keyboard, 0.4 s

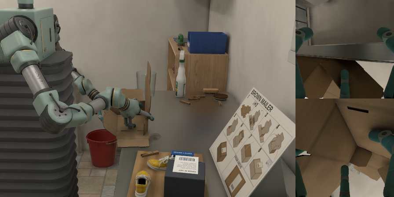R -18 554 1492, 49 58 65, -82 5 57, 93, tips 0 -55 146, 47 27 146, -48 28 147. L -157 636 1732, 74 52 -43, 23 40 89, 118, tips 0 68 146, 58 -34 147, -57 -33 147. Base. Camera 1487, 1 30 95, 100 -2 0

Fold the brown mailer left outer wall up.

R> z26 L> a2 r8 w1 i1 j3 z3 middle -1 0 1
